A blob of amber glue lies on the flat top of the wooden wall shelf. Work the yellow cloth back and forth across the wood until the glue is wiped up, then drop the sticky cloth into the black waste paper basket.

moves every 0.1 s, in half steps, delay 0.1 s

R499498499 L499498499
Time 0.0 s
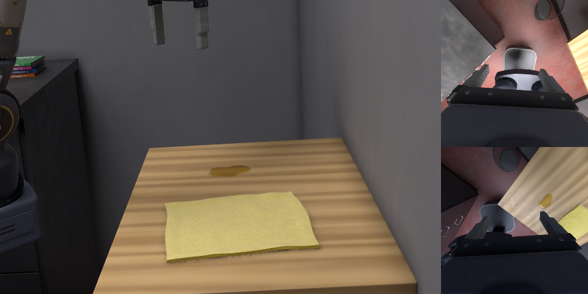C518 R481558574500600500569500428110e432491513 L402534630500600500569500428110e326488618

R502502485500504500500
R507510464500510500500
R511516438500516500500
R516520420500520500500
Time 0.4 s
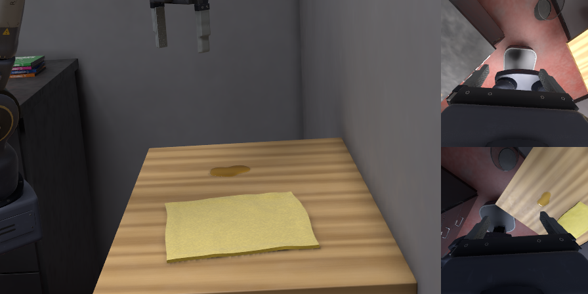C518 R482559569500600500566500425110e431491512 L402534630500600500569500428110e326488618

R521524405500524500500
R523528398500526500500 L497500500
R523530392500528500500
R523530389499528499500
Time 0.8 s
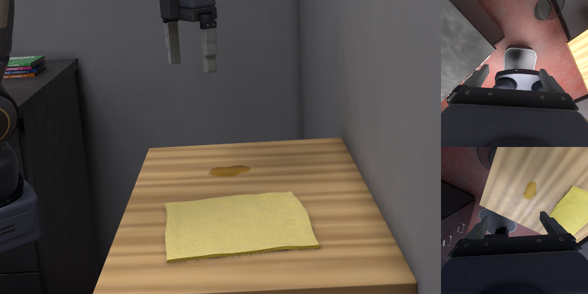C518 R487565550499600500552500415110e426490505 L402534630500600500569500428110e326488618

R525528388499528499500
R523530389500528500500
R525528391500528500500
R525528391499528499500
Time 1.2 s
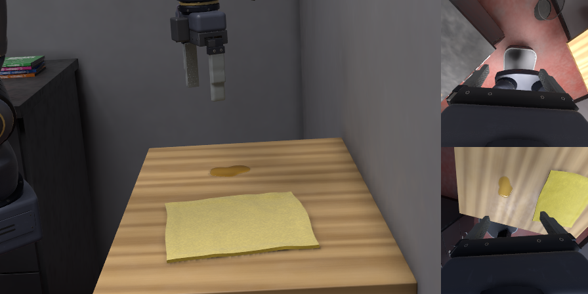C518 R493571527499600501534501406110e422490503 L402534630500600500569500428110e326488618

R525530391499528499500
R523534392499528499500
R523536392499528499500
R525540394500528500500
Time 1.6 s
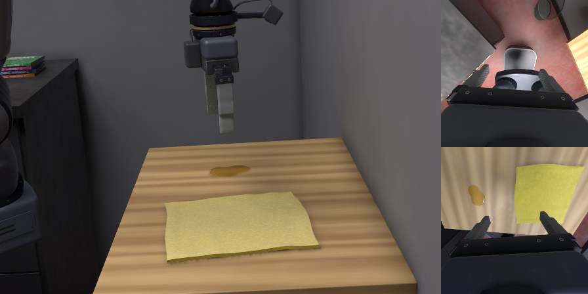C518 R499578504500600500514500401110e425490503 L402534630500600500569500428110e326488618

R521542399500524500500
R518542413499516499500
R514536430499510499500
R511530447
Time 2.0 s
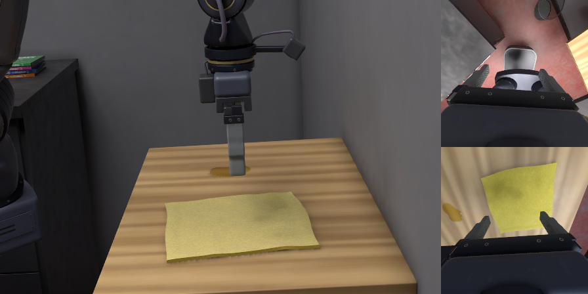C518 R504587485500600500499500400110e435494505 L402534630500600500569500428110e326488618

R506520465
hold
hold
hold
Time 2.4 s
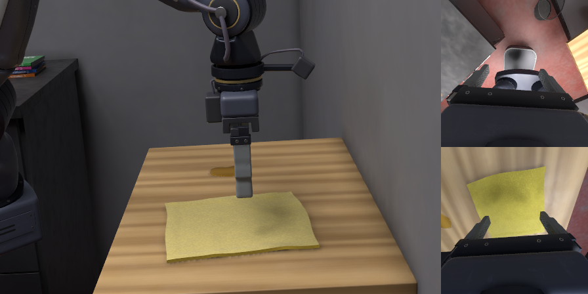C518 R505591479500600500498500400110e440497504 L402534630500600500569500428110e326488618

R497498500
hold
hold
R496496501
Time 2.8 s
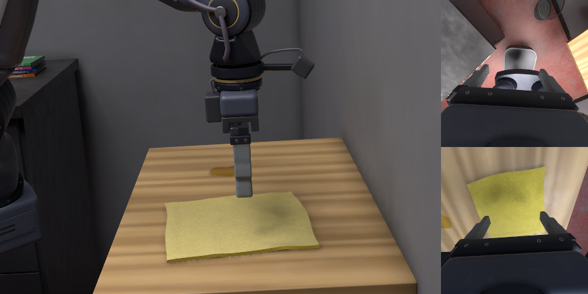C518 R505591479500600500498500400110e440496504 L402534630500600500569500428110e326488618

hold
hold
hold
R491516502
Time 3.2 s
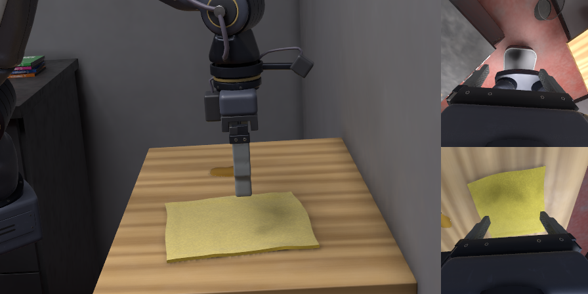C518 R505591479500600500498500400110e440496504 L402534630500600500569500428110e326488618

R484536506
R480554508
R483556508
R486552505
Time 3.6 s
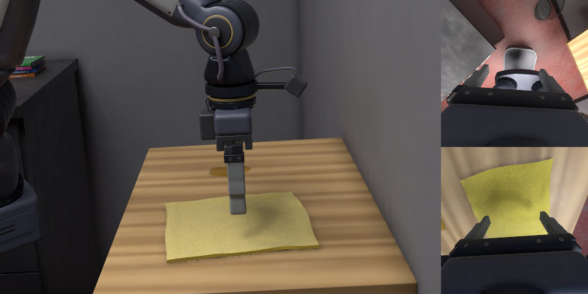C518 R502599480500600500498500400110e441497504 L402534630500600500569500428110e326488618

R491542502
R496530501
R497518503
hold
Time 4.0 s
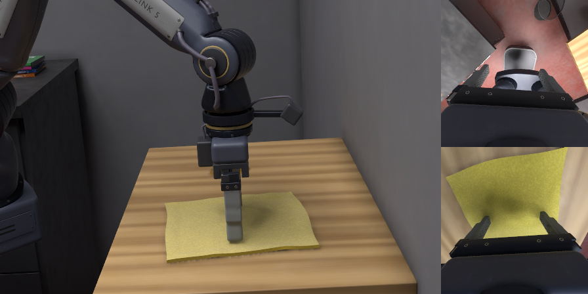C518 R501607481500600500498500400110e445499504 L402534630500600500569500428110e326488618

hold
R497502500
hold
R497502500500500500490
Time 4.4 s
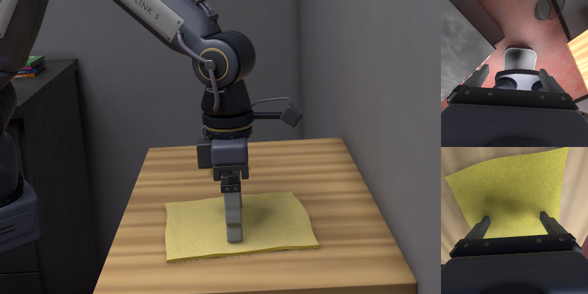C518 R501607481500600500498500400110e445499504 L402534630500600500569500428110e326488618

R497502500500500500490
R497502500500500500490
hold
hold
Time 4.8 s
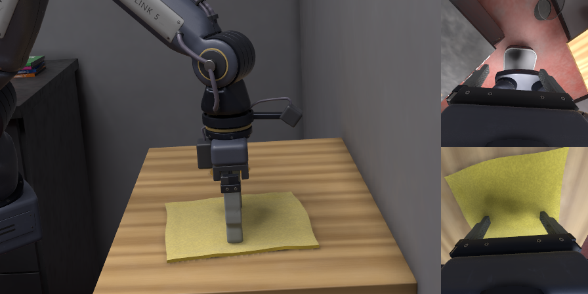C518 R501607481500600500498500400108e445499504 L402534630500600500569500428110e326488618

R497502500500500500490
R497502500500500500490
R497502500500500500490
hold
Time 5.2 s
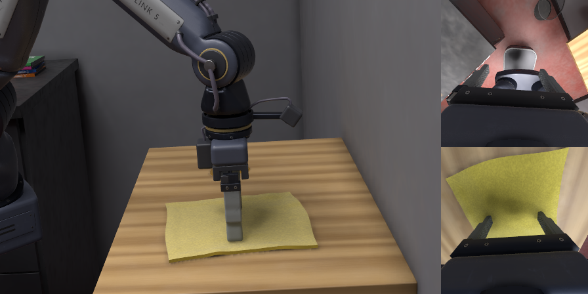C518 R501607481500600500498500400100e445499504 L402534630500600500569500428110e326488618

hold
R497502500500500500490
R497502500500500500490
R497502500500500500490
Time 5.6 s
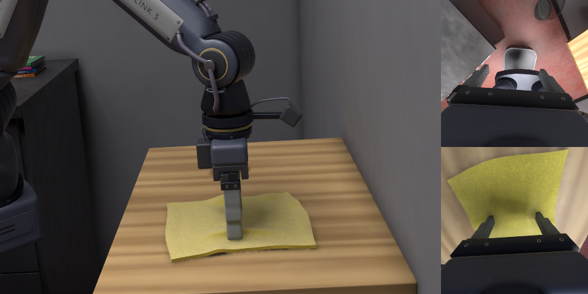C518 R501607481500600500498500400091e445499504 L402534630500600500569500428110e326488618

R497502500500500500490
R497502500500500500490
R497502500500500500490
R497502500500500500490
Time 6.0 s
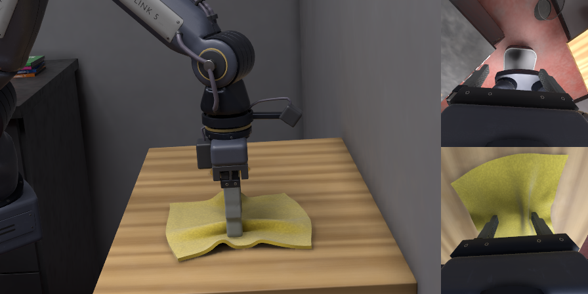C518 R501607481501600500498500400071e445499504 L402534630500600500569500428110e326488618

R497502500500500500490
R497502500500500500490
R497502500500500500490
R497502500501500501490
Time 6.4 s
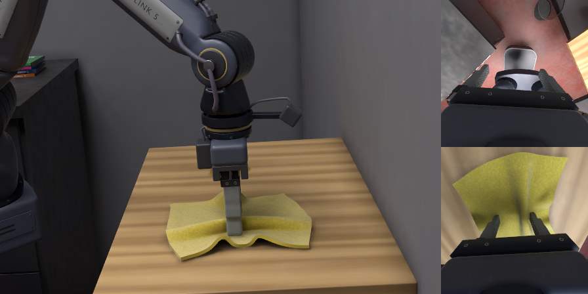C518 R501607481501600500498500400061e445499504 L402534630500600500569500428110e326488618

R497502500501500501490
R497502500500500500490
R497502500500500500490
hold
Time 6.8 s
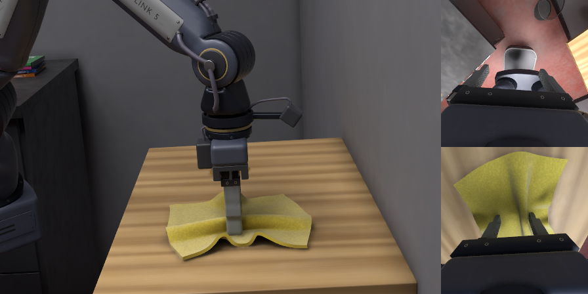C518 R501607481500600500498500400058e445499504 L402534630500600500569500428110e326488618

R497502500500500500490
R497502500500500500490
R497502500500500500490
hold
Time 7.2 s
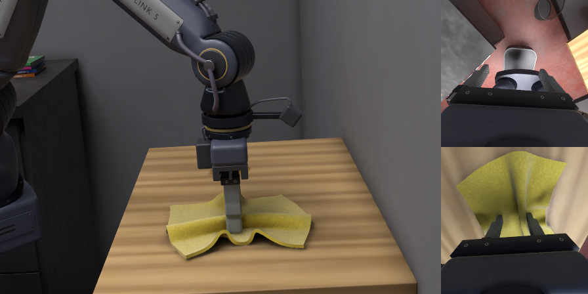C518 R501607481500600500498500400052e445499504 L402534630500600500569500428110e326488618

hold
R499502501500500500490
R499502501500500500490
R497502500500500500490
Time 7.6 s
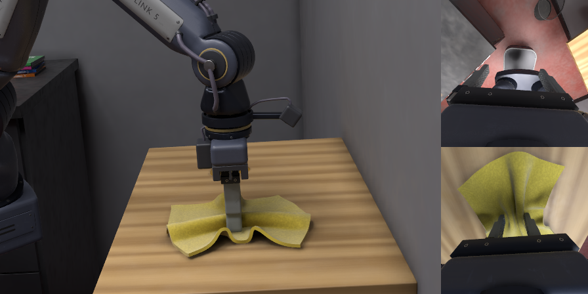C518 R501607481500600500498500400042e445499504 L402534630500600500569500428110e326488618

R499502499500500500490
R499502499500500500490
R497502500500500500490
R497502500500500500490
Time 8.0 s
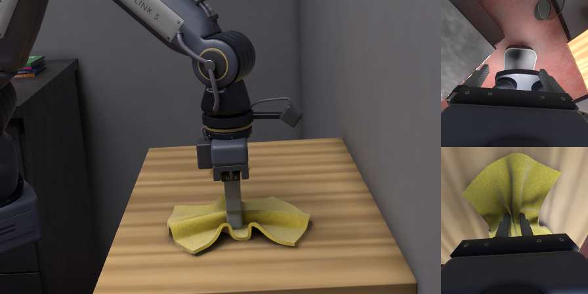C518 R501607481500600500499500400019e445499504 L402534630500600500569500428110e326488618

R497502500500500500491
R497502500500500500493
R497502500500500500494
R497498500500500500495
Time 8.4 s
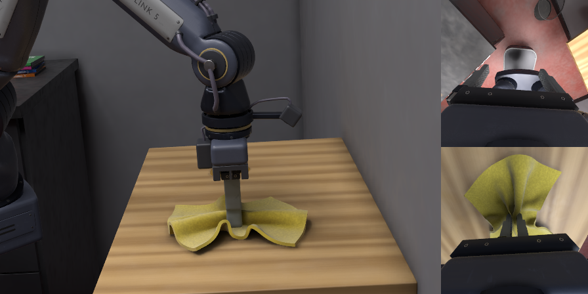C518 R501607481500600500499500400010e445499504 L402534630500600500569500428110e326488618

R498482504500500500495
R498462507
R498438513
R498424518
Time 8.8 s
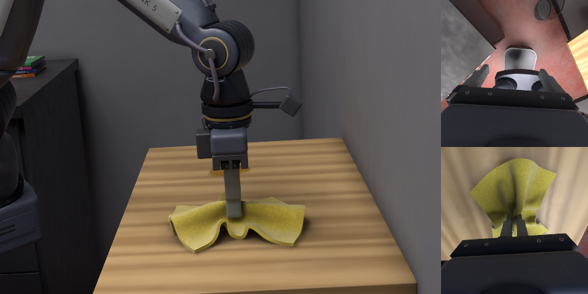C518 R501603482500600500499500400009e443498504 L402534630500600500569500428110e326488618

R497414535
R499414555
R498438581
R497466598
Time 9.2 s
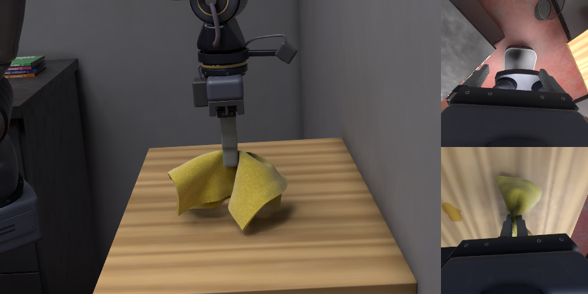C518 R501586491501600500499500400009e433493505 L402534630500600500569500428110e326488618

R497488606
R497496609
R495500613
R495498610
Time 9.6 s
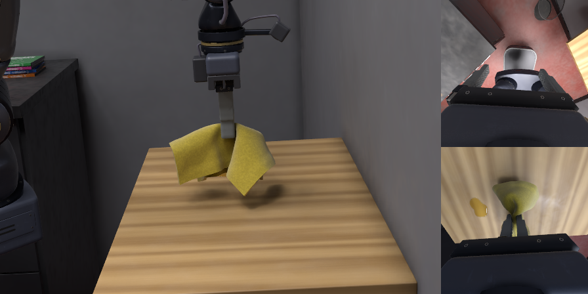C518 R501583513500600500499500400009e430491506 L402534630500600500569500428110e326488618

R497498609
R498498607
R497498598
R498498586
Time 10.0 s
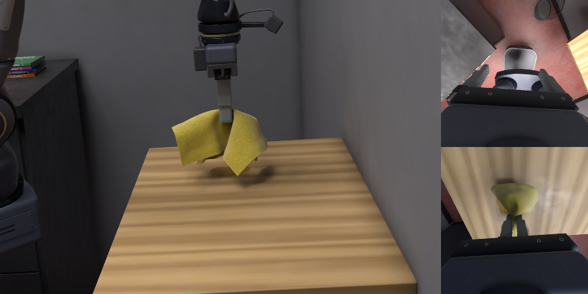C518 R500583535500600500499500400009e433492509 L402534630500600500569500428110e326488618

R497498568
R498498554
R497498530
R497500511
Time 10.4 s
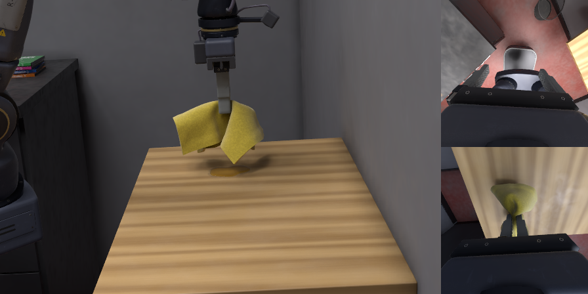C518 R500583549500600500499500400009e436493514 L402534630500600500569500428110e326488618

hold
hold
R499498499
hold
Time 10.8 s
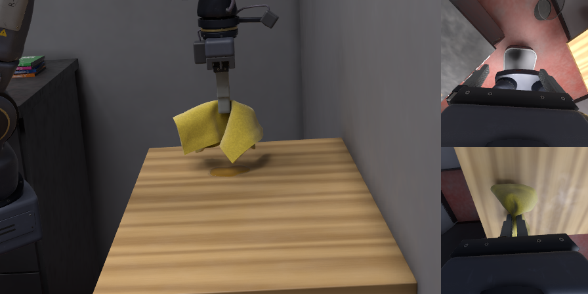C518 R500584549500600500499500400009e437493514 L402534630500600500569500428110e326488618

hold
R499510499
R499530499
R497552500
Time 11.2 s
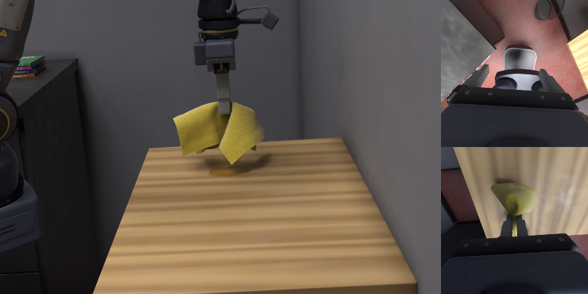C518 R500585549500600500499500400009e437493514 L402534630500600500569500428110e326488618

R497570500
R499576499
R499568499
R497552500
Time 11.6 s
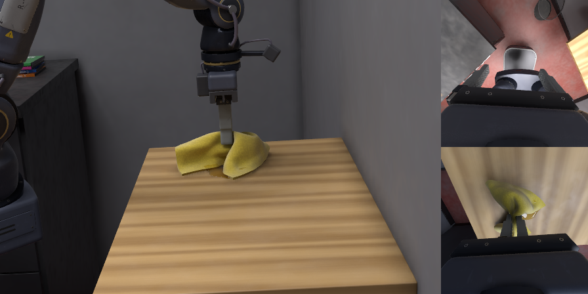C518 R500599549500600500499500400009e442496518 L402534630500600500569500428110e326488618

R497536500
R510520496
R526508493
R537506490
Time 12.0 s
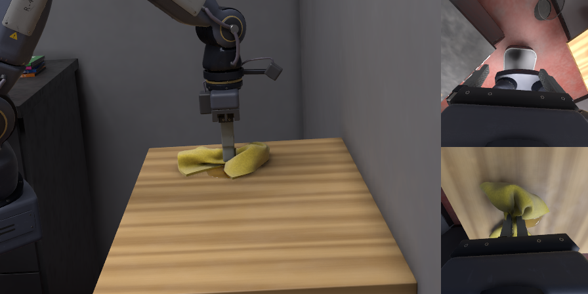C518 R501605549500600500499500400009e446498520 L402534630500600500569500428110e326488618

R542504489
R520504490
R488504490
R452504487
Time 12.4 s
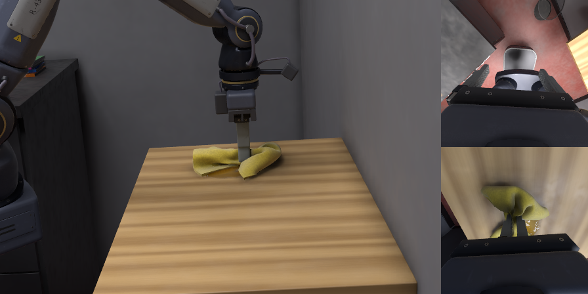C518 R507606548500600500499500400009e450500521 L402534631500600500569500428110e326488618

R430504486
R428504487
R435504489
R468504489
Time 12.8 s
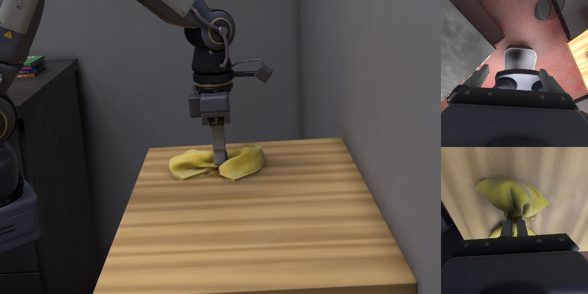C518 R495606545501600500499500400009e443496517 L402534630500600500569500428110e326488618

R505504487
R540506485
R563504483
R567504482
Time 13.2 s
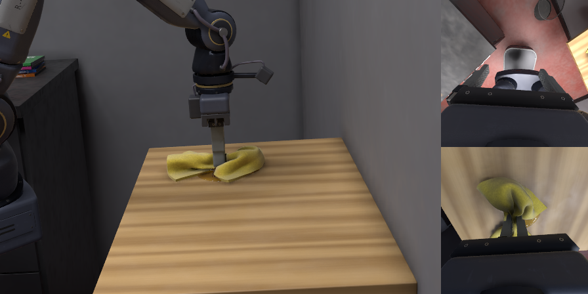C518 R498606543500600500499500400009e443496517 L402534630500600500569500428110e326488618

R559504484
R526504487
R486504488
R452504487
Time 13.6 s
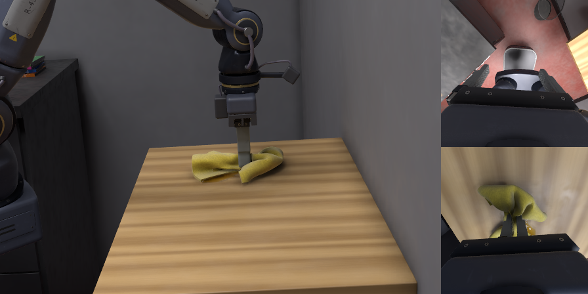C518 R507606541500600500499500400009e449499518 L402534630500600500569500428110e326488618

R430504486
R428504487
R437504490
R466504490
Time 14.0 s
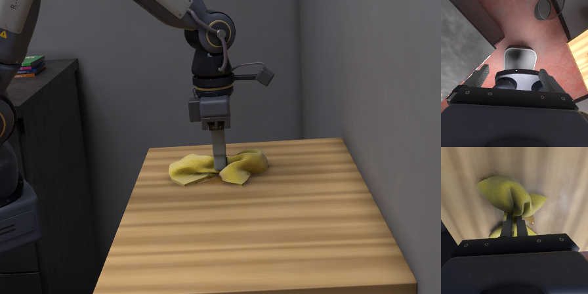C518 R495606538501600500499500400009e441495515 L402534630500600500569500428110e326488618

R506504489
R540504485
R565504482
R566504483
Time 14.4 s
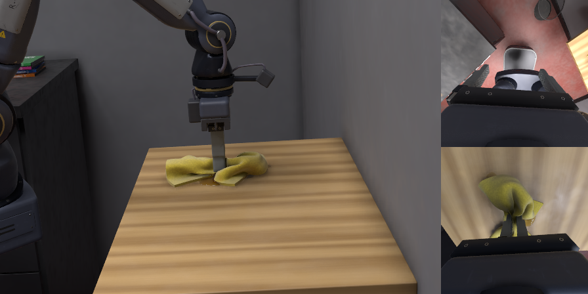C518 R498606536500600500499500400009e441495514 L402534630500600500569500428110e326488618

R557504486
R526504487
R486504488
R452504487
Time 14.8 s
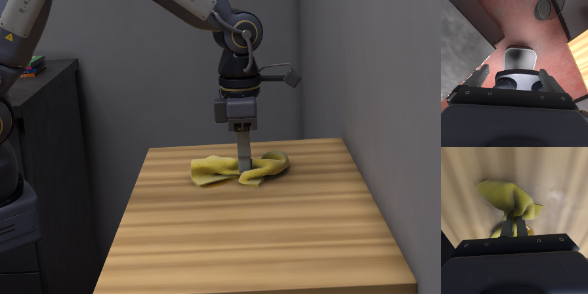C518 R506606534500600500499500400009e447499516 L402534630500600500569500428110e326488618

R431504487
R427504488
R435504489
R467504487
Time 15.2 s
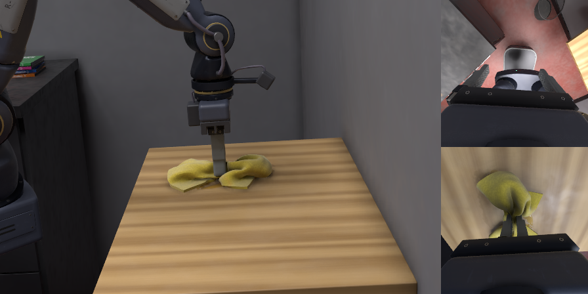C518 R495606531501600500499500400009e440495512 L402534630500600500569500428110e326488618

R505504487
R540504485
R563504483
R566504483
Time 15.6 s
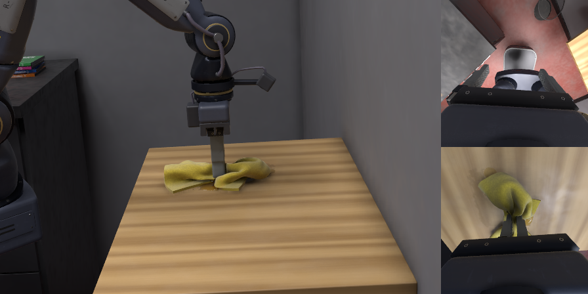C518 R497606529500600500499500400009e440495512 L402534630500600500569500428110e326488618

R559504484
R529504487
R488504490
R454504488
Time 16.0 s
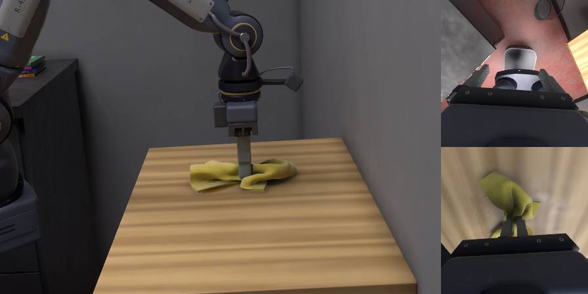C518 R506606527500600500499500400009e446498514 L402534630500600500569500428110e326488618

R430504486
R427504488
R434504490
R469504499
